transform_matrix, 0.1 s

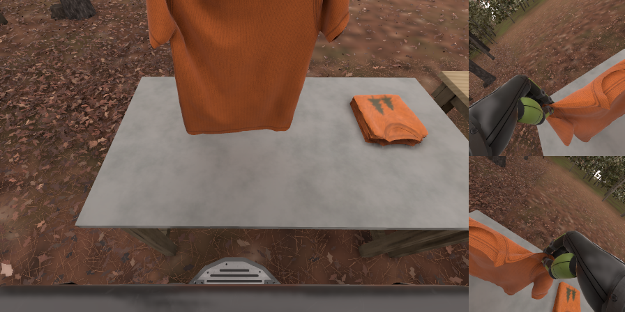R 564 -157 503, 7 15 -99, 99 6 8, 0, tips 18 53 119, 22 62 127, 3 52 124, -13 49 122, -27 51 109. L 568 133 505, 7 -15 -99, -99 7 -8, 0, tips 15 -42 123, 22 -51 126, 3 -47 125, -13 -47 122, -27 -49 109. Base. Head 0 55. Camera 96 0 571, 57 0 -82, 0 -100 0
right matrix: -0.068 0.995 0.074 0.564 0.987 0.056 0.149 -0.157 0.144 0.083 -0.986 0.503; gripper: 0.000; thumb: 0.018 0.053 0.119; index: 0.022 0.062 0.127; middle: 0.003 0.052 0.124; ring: -0.013 0.049 0.122; little: -0.027 0.051 0.109
left matrix: -0.083 -0.994 0.072 0.568 -0.987 0.072 -0.145 0.133 0.139 -0.083 -0.987 0.505; gripper: 0.000; thumb: 0.015 -0.042 0.123; index: 0.022 -0.051 0.126; middle: 0.003 -0.047 0.125; ring: -0.013 -0.047 0.122; little: -0.027 -0.049 0.109
base: 0.000 0.000 0.000
head: 0.000 0.958

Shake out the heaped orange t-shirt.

right matrix: -0.068 0.995 0.073 0.560 0.987 0.056 0.149 -0.157 0.144 0.082 -0.986 0.502; thumb: 0.021 0.079 0.101; index: 0.019 0.031 0.113; middle: 0.004 0.043 0.119
left matrix: -0.083 -0.994 0.071 0.563 -0.987 0.072 -0.145 0.134 0.139 -0.082 -0.987 0.505; thumb: 0.022 -0.082 0.098; index: 0.017 -0.023 0.110; middle: 0.006 -0.034 0.117; ring: -0.013 -0.048 0.122
